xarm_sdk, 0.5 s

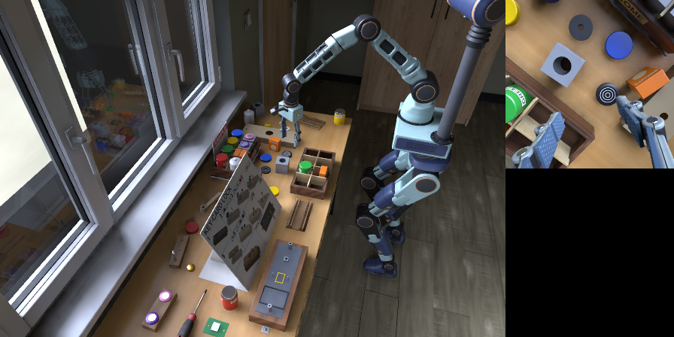R 542 199 136, -1 -1 -100, 85 -53 -1, 77. Base. Camera 167 1587 1214, 28 -70 -66, -94 -35 -3
arm.set_servo_cartesian([541.6, 199.3, 136.4, -179.6, 0.6, 58.0])
arm.set_gripper_position(473)
base.move(0.0, 0.0, 0.0)

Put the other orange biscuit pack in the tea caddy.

arm.set_servo_cartesian([541.2, 199.0, 136.8, -179.7, 0.5, 58.0])
base.move(13.8, -5.9, 2.2)
